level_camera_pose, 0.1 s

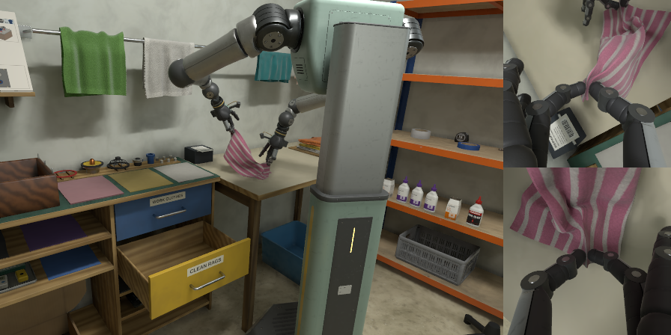R 113 464 1650, -31 95 0, -22 -7 97, 1, tips 0 -10 144, 23 86 142, 0 8 145, -23 89 140. L -78 303 1637, 43 80 43, 1 47 -88, 1, tips 0 11 144, 23 -78 145, 0 -8 145, -23 -78 145. Base. Camera 1286, 2 29 96, 100 -6 0
R528616663469595500478493597001t500500500i500500500m500500500r500500500 L481576659543580543501547412001t500500500i500500500m500500500r500500500 B500500500

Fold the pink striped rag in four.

R531611663469595505479489597000t500505498i500504497m500494498r500501500 L482575659540580545502548413000t500495498i500499500m500507497
